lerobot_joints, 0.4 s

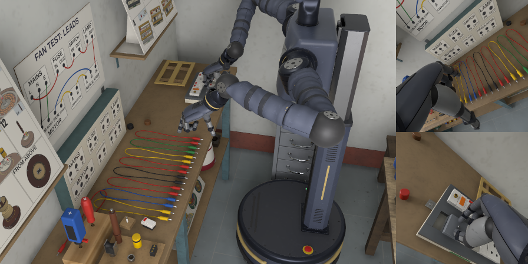R joints 89 54 -123 133 25 -70 104, 428 -195 861, 1 1 -100, 100 -7 1, 6, tips 14 32 124, 16 62 125, 6 44 74, -10 40 66, -21 39 60. L joints 68 107 -57 135 82 -62 35, 378 393 1070, 0 0 -100, -100 0 0, 68, tips 16 10 123, 15 -103 125, 6 -43 75, -10 -40 66, -22 -39 60. Torso joints 702. Base. Camera 137 1464 1947, 17 -76 -63, -98 -19 -3
{"right_j1.pos": 88.8, "right_j2.pos": 54.0, "right_j3.pos": -123.2, "right_j4.pos": 132.7, "right_j5.pos": 24.5, "right_j6.pos": -69.8, "right_j7.pos": 103.8, "right_grip.pos": 6, "right_thumb_x.pos": 14.5, "right_thumb_y.pos": 31.9, "right_thumb_z.pos": 123.9, "right_index_x.pos": 15.5, "right_index_y.pos": 61.7, "right_index_z.pos": 125.0, "right_middle_x.pos": 6.1, "right_middle_y.pos": 43.7, "right_middle_z.pos": 74.2, "right_ring_x.pos": -10.0, "right_ring_y.pos": 40.2, "right_ring_z.pos": 65.7, "right_little_x.pos": -21.3, "right_little_y.pos": 39.2, "right_little_z.pos": 59.7, "left_j1.pos": 67.6, "left_j2.pos": 107.1, "left_j3.pos": -57.5, "left_j4.pos": 135.0, "left_j5.pos": 82.3, "left_j6.pos": -61.6, "left_j7.pos": 34.7, "left_grip.pos": 71, "left_thumb_x.pos": 16.3, "left_thumb_y.pos": 10.2, "left_thumb_z.pos": 123.4, "left_index_x.pos": 15.2, "left_index_y.pos": -102.8, "left_index_z.pos": 124.6, "left_middle_x.pos": 5.7, "left_middle_y.pos": -43.3, "left_middle_z.pos": 74.8, "left_ring_x.pos": -10.3, "left_ring_y.pos": -40.4, "left_ring_z.pos": 66.4, "left_little_x.pos": -21.6, "left_little_y.pos": -39.0, "left_little_z.pos": 60.4, "t1.pos": 701.6, "forward.pos": 0.0, "left.pos": 0.0, "turn_left.pos": 0.0}

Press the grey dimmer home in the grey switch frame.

{"right_j1.pos": 92.0, "right_j2.pos": 57.3, "right_j3.pos": -121.9, "right_j4.pos": 135.3, "right_j5.pos": 28.4, "right_j6.pos": -70.6, "right_j7.pos": 100.3, "right_grip.pos": 18, "right_thumb_x.pos": 16.0, "right_thumb_y.pos": 25.8, "right_thumb_z.pos": 125.1, "right_index_x.pos": 14.8, "right_index_y.pos": 68.0, "right_index_z.pos": 125.9, "right_middle_x.pos": 6.1, "right_middle_y.pos": 43.4, "right_middle_z.pos": 74.7, "right_ring_x.pos": -10.0, "right_ring_y.pos": 40.2, "right_ring_z.pos": 65.7, "right_little_x.pos": -21.5, "right_little_y.pos": 39.3, "right_little_z.pos": 59.5, "left_j1.pos": 66.4, "left_j2.pos": 104.5, "left_j3.pos": -58.7, "left_j4.pos": 120.5, "left_j5.pos": 90.2, "left_j6.pos": -58.1, "left_j7.pos": 15.1, "left_grip.pos": 49, "left_thumb_x.pos": 15.3, "left_thumb_y.pos": -2.8, "left_thumb_z.pos": 124.4, "left_index_x.pos": 15.3, "left_index_y.pos": -87.2, "left_index_z.pos": 125.5, "left_middle_x.pos": 5.7, "left_middle_y.pos": -43.2, "left_middle_z.pos": 74.6, "left_ring_x.pos": -10.4, "left_ring_y.pos": -40.7, "left_ring_z.pos": 67.0, "left_little_x.pos": -21.2, "left_little_y.pos": -39.1, "left_little_z.pos": 59.9, "t1.pos": 701.4, "forward.pos": 0.0, "left.pos": 0.0, "turn_left.pos": 0.0}
